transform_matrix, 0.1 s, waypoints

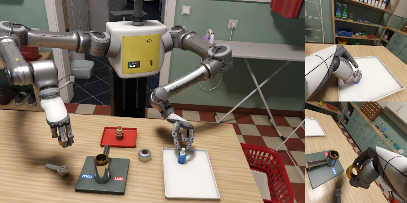R 617 -456 203, -1 0 -100, 99 13 -1, 42, tips 14 20 134, 26 79 136, 7 79 136, -11 47 60. L 669 -6 77, 66 -26 -71, -37 -93 0, 9, tips 16 -33 134, 17 -68 135, 7 -47 80, -11 -44 71. Base. Camera 1333 -454 773, -78 35 -52, 37 93 6
right matrix: -0.127 0.992 -0.006 0.617 0.992 0.127 0.002 -0.456 0.002 -0.005 -1.000 0.203; gripper: 0.042; thumb: 0.014 0.020 0.134; index: 0.026 0.079 0.136; middle: 0.007 0.079 0.136; ring: -0.011 0.047 0.060
left matrix: 0.658 -0.366 0.658 0.669 -0.259 -0.931 -0.259 -0.006 0.707 0.000 -0.707 0.077; gripper: 0.009; thumb: 0.016 -0.033 0.134; index: 0.017 -0.068 0.135; middle: 0.007 -0.047 0.080; ring: -0.011 -0.044 0.071
base: 0.000 0.000 0.000

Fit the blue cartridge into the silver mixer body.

right matrix: -0.129 0.992 -0.003 0.617 0.992 0.129 -0.001 -0.456 0.000 -0.003 -1.000 0.203; gripper: 0.027; thumb: 0.011 0.037 0.131; index: 0.025 0.070 0.134; middle: 0.007 0.071 0.134; ring: -0.011 0.046 0.061
left matrix: 0.657 -0.367 0.659 0.673 -0.259 -0.930 -0.260 -0.007 0.708 0.000 -0.706 0.071; gripper: 0.001; thumb: 0.016 -0.037 0.134; index: 0.017 -0.059 0.136; middle: 0.007 -0.047 0.079
